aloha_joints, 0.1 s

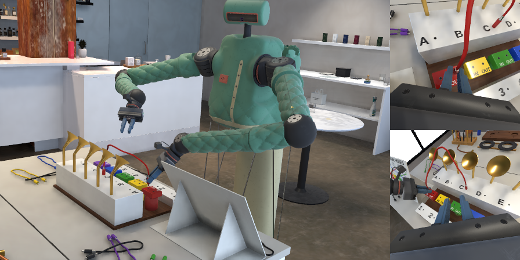R joints 53 65 -72 134 -145 43 -137, 651 -160 289, 62 53 -58, 64 -77 -1, 23. L joints 70 47 -102 122 -156 53 -112, 686 80 136, 57 -33 -75, -50 -87 0, 13. Torso joints 791. Base. Camera 1687 1411 780, -66 -71 -25, -74 67 6
[1.230, 0.820, -1.788, 2.125, -2.720, 0.926, -1.954, 0.11, 0.932, 1.128, -1.258, 2.346, -2.539, 0.746, -2.395, 0.21, 0.791, 0.000, 0.000, 0.000]

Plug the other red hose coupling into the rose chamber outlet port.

[1.228, 0.822, -1.787, 2.126, -2.727, 0.925, -1.951, 0.00, 0.933, 1.128, -1.258, 2.346, -2.537, 0.745, -2.396, 0.21, 0.791, 0.000, 0.000, 0.000]
